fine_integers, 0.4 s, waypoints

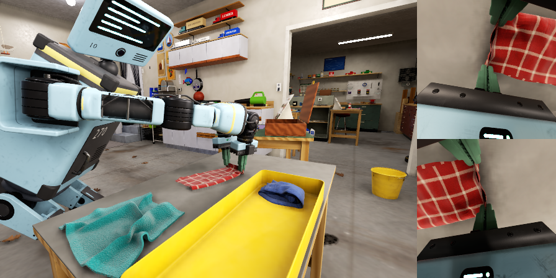R 659 -25 26, -7 11 -99, 88 48 -1, 2. L 612 60 27, 6 -11 -99, -88 -47 0, 2. Base. Camera 449 -815 302, 9 98 -18, 100 -9 -2
65886,-2498,2606,-15459,-25975,-904,213,61151,5955,2729,26375,-15788,1655,199,0,0,0

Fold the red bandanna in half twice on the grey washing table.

66264,-2357,1821,-15516,-26049,-980,155,61520,6167,1941,26387,-15791,1658,0,-7,-22,4
